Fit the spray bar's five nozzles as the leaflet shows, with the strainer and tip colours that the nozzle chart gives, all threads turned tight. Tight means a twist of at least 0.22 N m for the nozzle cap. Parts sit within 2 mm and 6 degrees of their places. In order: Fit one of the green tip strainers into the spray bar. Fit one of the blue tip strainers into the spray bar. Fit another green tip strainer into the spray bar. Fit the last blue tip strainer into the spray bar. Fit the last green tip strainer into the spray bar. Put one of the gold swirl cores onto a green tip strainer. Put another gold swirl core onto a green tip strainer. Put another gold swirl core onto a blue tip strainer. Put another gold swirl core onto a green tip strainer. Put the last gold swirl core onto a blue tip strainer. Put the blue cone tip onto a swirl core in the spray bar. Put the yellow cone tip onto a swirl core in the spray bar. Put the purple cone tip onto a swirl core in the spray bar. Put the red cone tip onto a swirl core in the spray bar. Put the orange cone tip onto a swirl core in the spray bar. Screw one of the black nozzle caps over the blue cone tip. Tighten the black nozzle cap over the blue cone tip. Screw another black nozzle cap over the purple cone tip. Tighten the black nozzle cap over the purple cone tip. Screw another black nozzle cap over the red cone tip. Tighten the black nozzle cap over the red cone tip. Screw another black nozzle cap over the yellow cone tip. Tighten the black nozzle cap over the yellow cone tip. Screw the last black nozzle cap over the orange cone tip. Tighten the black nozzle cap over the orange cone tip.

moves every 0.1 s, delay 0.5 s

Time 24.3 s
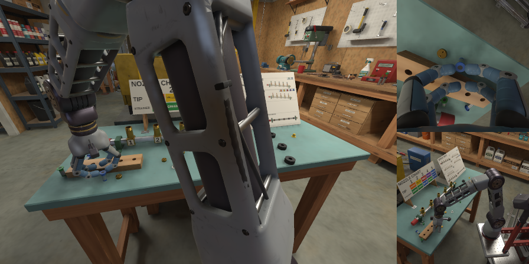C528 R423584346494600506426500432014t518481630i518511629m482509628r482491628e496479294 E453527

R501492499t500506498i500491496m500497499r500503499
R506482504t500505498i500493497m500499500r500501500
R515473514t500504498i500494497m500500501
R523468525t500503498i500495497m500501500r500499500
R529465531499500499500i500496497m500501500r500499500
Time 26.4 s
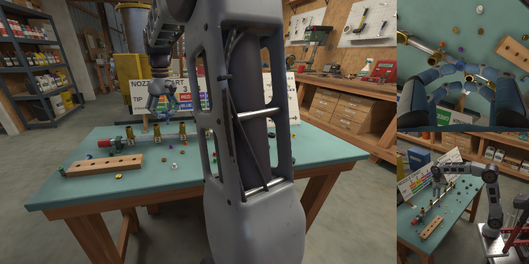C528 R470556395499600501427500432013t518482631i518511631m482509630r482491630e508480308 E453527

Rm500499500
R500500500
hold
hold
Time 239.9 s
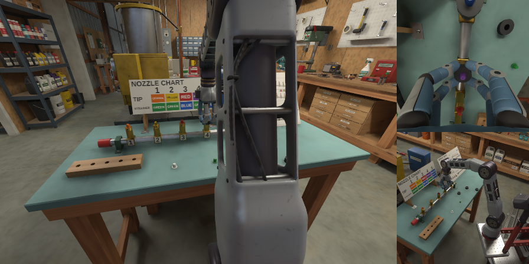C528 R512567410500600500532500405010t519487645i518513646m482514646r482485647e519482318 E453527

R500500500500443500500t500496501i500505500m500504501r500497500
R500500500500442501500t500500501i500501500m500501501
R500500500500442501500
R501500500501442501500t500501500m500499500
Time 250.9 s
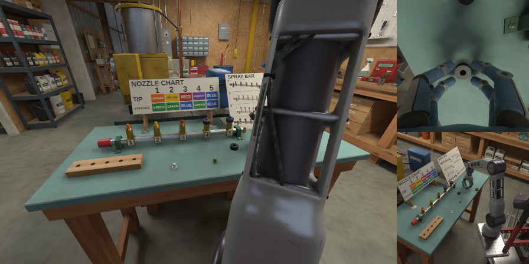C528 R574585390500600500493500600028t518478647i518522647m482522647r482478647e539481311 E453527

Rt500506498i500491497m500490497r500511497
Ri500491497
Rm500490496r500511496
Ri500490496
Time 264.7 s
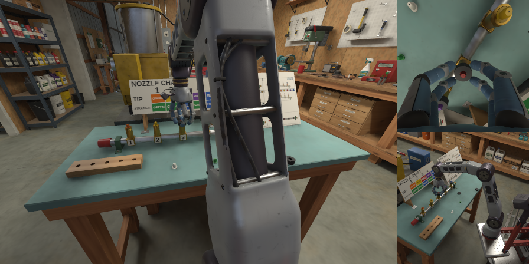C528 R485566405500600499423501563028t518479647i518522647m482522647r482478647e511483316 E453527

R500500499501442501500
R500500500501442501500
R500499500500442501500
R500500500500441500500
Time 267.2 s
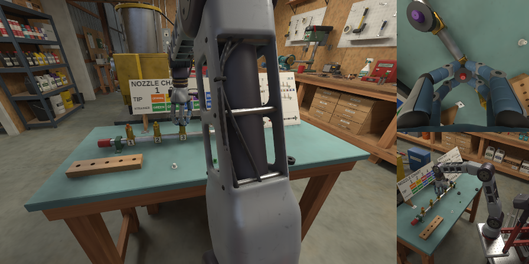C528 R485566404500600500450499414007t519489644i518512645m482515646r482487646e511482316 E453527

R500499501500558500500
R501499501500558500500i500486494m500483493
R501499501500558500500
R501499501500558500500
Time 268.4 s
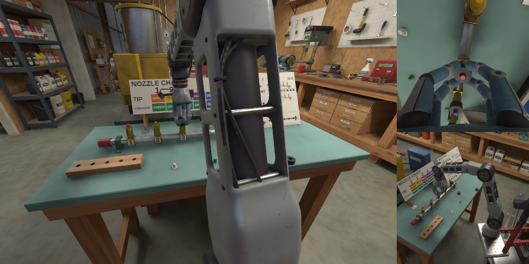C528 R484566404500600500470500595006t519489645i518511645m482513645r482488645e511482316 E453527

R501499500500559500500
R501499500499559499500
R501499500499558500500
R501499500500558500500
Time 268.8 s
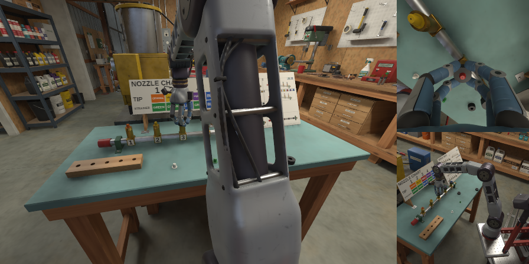C528 R484566405500600500556500583006t519489645i518511644m482513645r482487645e511482316 E453527

R500499500500558499500
R500499501500558499500
R500499501500558500500
R500499501500554500500
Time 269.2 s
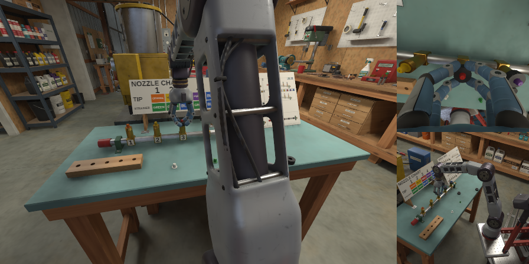C528 R484566404500600500599500516006t519489645i518511644m482513645r482487645e511482316 E453527

R500499501500536500500
hold
hold
R500499501500500500500
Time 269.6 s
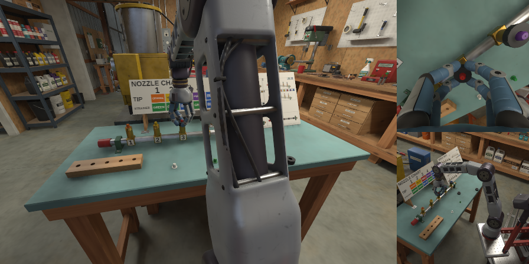C528 R485567404500600500580500440006t519489645i518511644m482513645r482487645e511482316 E453527

hold
hold
R500499501500498500500t500505498i500494498m500492497r500509497
R500499501500497500500t500499500i500499500m500499500r500501500
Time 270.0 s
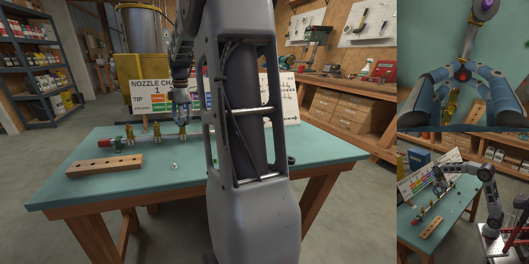C528 R484567404500600500549500413006t519489645i518511645m482513646r482487645e511482316 E453527

R500499501500496500500i500501500m500501500r500499500
R500499500501495500500
R500500500501490500500t500499500i500500499m500500499r500499499
R500500500500482500500t500498500i500500499m500500499
R500500501500466500500t500494500i500504499m500504499r500496499
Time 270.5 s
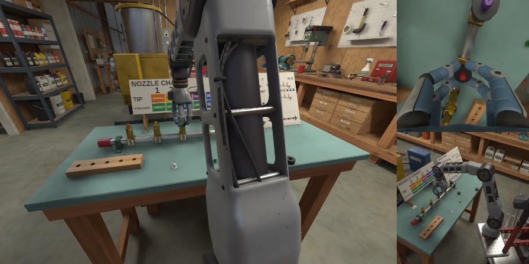C528 R484566404500600499550500413007t519489645i518512645m482515646r482487646e511482316 E453527

R500499500500452500500t499492501i500506500m500506500r500494500
R500500500500443500500i500508502m500507501r500494501
R500500500500442501500t499496501i500505502m500504501r500496501
R500500500500442501500m500501501r500499501
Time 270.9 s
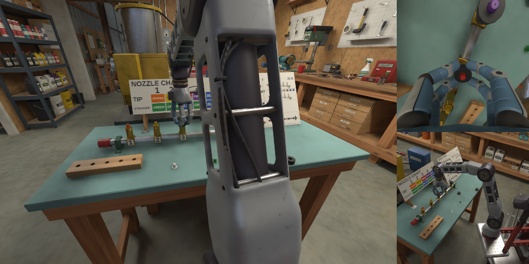C528 R485566405500600500558500419010t519488645i518514645m482516646r482484646e511482316 E453527

R501500500500442501500t500499501
R500500500500442500500
R500500500501442500500
R500500500501442500500
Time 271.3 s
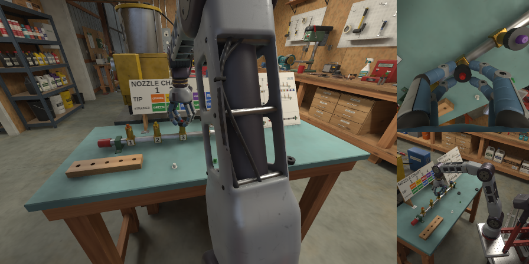C528 R484566405500600500598500481026t518480646i518521646m482522646r482478646e510482316 E453527

R500500500500441501500
R500500500500442500500
R500500500500442500500
R500500500500442500500
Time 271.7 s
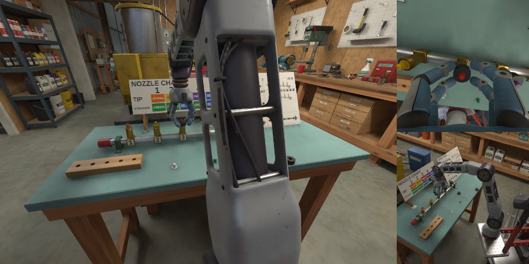C528 R485566405500600500582500558027t518478647i518522646m482522647r482478647e511482316 E453527

R500500500500442501500
R500500500500442501500
R500500500500442500500
R500500500500441500500
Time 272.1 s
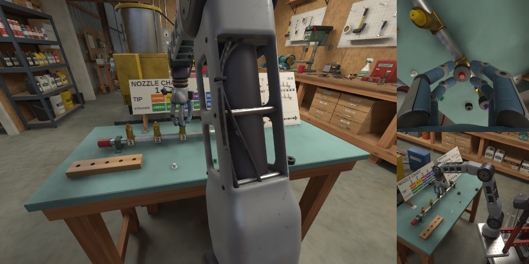C528 R485566405500600500515500599027t518479647i518522646m482522647r482478647e511482316 E453527

R500500500500442500500
R500500500500442500500
R500500500500442500500
R500500500500442501500
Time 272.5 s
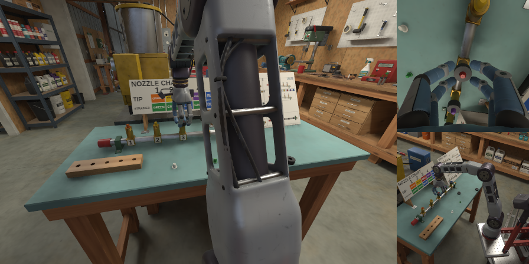C528 R485566405500600500447500585027t518479647i518522646m482522647r482478647e511482316 E453527

R500500500500442501500
R500500500500442501500
R500500500501441500500
R500500500501442500500
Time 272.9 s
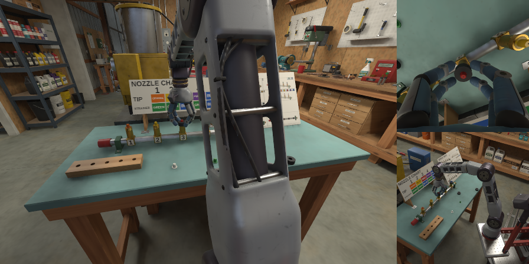C528 R485566405500600500401500510027t518479647i518522646m482522647r482478647e511482316 E453527

R500500500501442500500
R500500500500442500500
R500500500500445500500
R500500500500464500500
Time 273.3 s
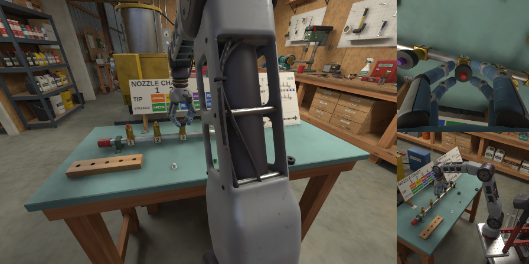C528 R485566405500600499418499443027t518479647i518522646m482522647r482478647e511482316 E453527

R500500500500485500500
hold
hold
R500500500500502500500t500502500i500499500m500498500r500502500
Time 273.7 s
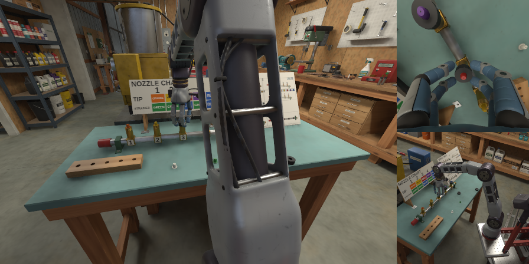C528 R485566405500600500484500401027t518479647i518522646m482522647r482478647e511482316 E453527

Rt500505500i500495500m500495500r500505500
R500500500500503500500t500505500r500505500
R500500500500503500500t500505500i500495500m500495500r500505500
R500500500500503500500t500504500i500495500m500495500r500505500
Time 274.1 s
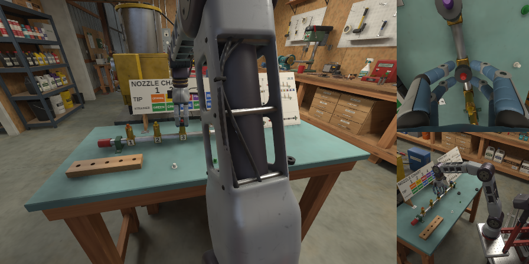C528 R485566405500600500506500400027t518479647i518522646m482522647r482478647e511482316 E453527

R500500500500504500500t500502499i500498499m500497499r500503499
R500500500500511500500t500505498i500492497m500491497r500509497
R500500500500520500500t500508496i500488495m500486494r500513494
R500500500500535500500t500506497i500491496m500488495r500510495
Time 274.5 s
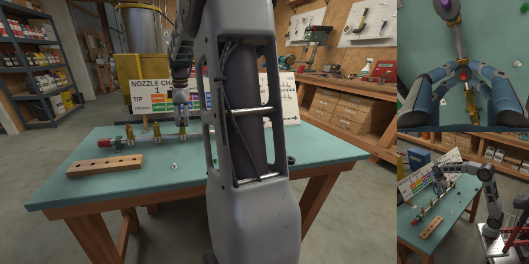C528 R485566405500600500503500400017t518484647i518517646m482518647r482483647e511482316 E453527

R500499500500549500500t500506498i500491496m500487495r500511495
R500499501500556500500
R500499501500558500500t500505498i500491496m500487495r500512495
R500499501500558500500t500506497i500489495m500485494r500514494
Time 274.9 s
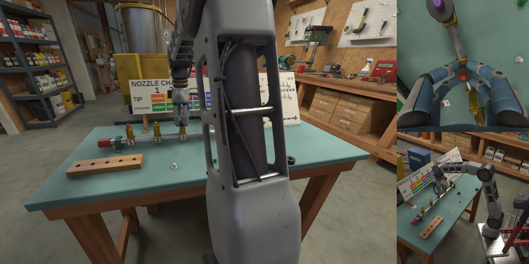C528 R485566404500600500488500401009t518488645i518513645m482516646r482486646e511482316 E453527

R500499501500558499500t500507496i500487494m500483492r500515493
R500499501500558499500t499508496i500486494m500482492r500516493
R500499501500558500500
R500498501500558500500
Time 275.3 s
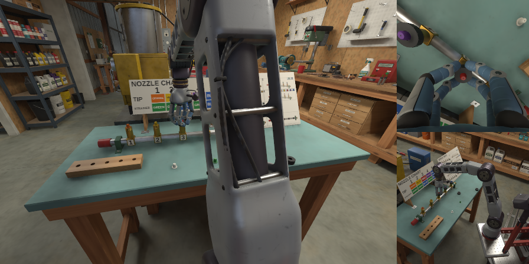C528 R485567404500600500432500426007t519489645i518512645m482515646r482487645e511482316 E453527

R500498501500558500500
R501498502500558500500
R501498502500558500500m500484493
R501498501500558500500
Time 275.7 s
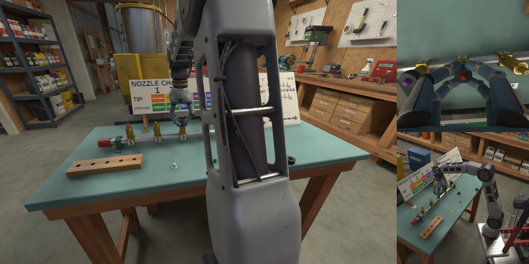C528 R485567404500600500400500508005t519490644i518511645m482514645r482488645e511482316 E453527

R501498501500558500500
R501498501500558500500
R501498501499558500500
R502498501500558499500
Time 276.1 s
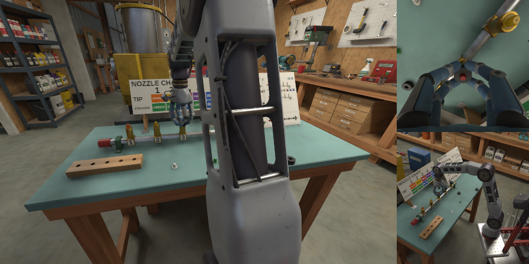C528 R484567404500600500429500570005t519490644i518511645m482513645r482488645e511482316 E453527

R502498501500558499500
R501498500500558499500
R501498500500558500500
R501498500500558500500
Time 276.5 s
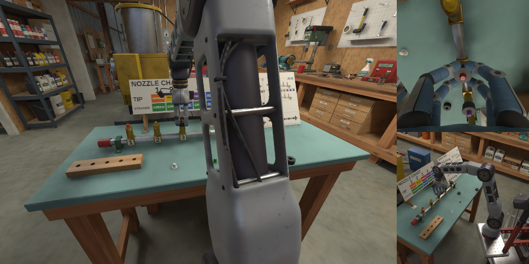C528 R484567404499600500511500599005t519490644i518511645m482513645r482487645e511482316 E453527

R501498500500558500500
R501498500500558499500
R501498500500558499500
R501498500500557500500
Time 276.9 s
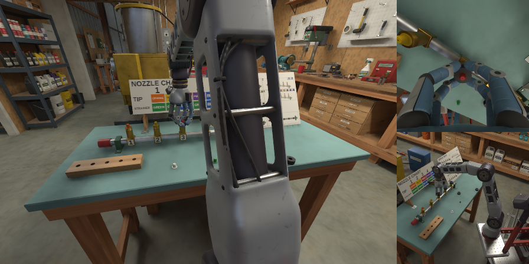C528 R484567404500600500579500561005t519489644i518510645m482513645r482487646e511482316 E453527

R501498500500557500500
R500498500500558500500
R500499500499555499500
R500498500500536500500
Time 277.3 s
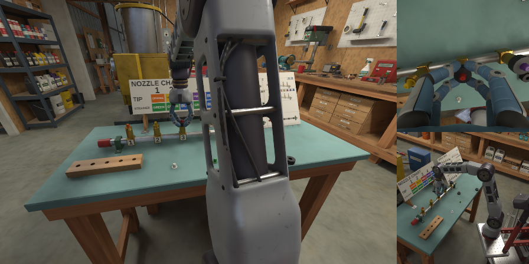C528 R484567404500600500599500485005t519489644i518510645m482513645r482487646e510482316 E453527

R500498501500515500500
hold
Rt500506498i500489495m500486494r500514494
Rt500508497i500487494m500484493r500516493
